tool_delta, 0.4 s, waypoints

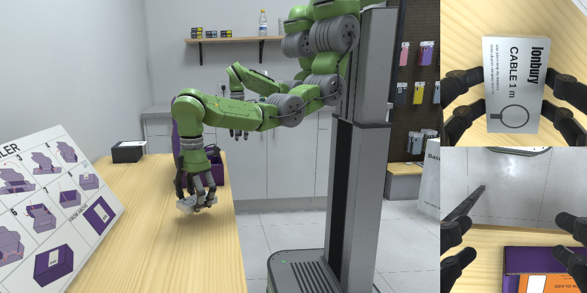R 68 281 1214, 1 100 -7, 17 -7 -98, 79, tips 18 -47 147, 18 48 147, -18 48 147, -18 -48 146. L -79 346 733, 0 100 0, 65 0 -76, 50, tips 18 33 146, 18 -32 146, -18 -33 146, -18 33 146. Base. Camera 404, -1 26 97, 100 4 0

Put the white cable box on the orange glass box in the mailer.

R500500500500500500501t500500500i500500500m500500500r500500500 L595386451500500530485t500492498i500513497m500514497r500486497
